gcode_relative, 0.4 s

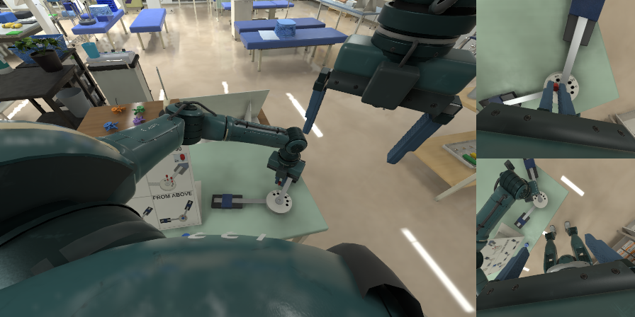R 352 4 466, 0 0 -100, 0 -100 0, 110. L 500 104 86, -1 1 -100, 1 -100 -1, 11. Base. Head 31 49. Camera 96 41 647, 56 34 -75, 52 -85 0

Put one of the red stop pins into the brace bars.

T2 G91 G1 X-5.2 Y-32.4 Z-21.3 A0.0 B0.0 C0.0 S0.4
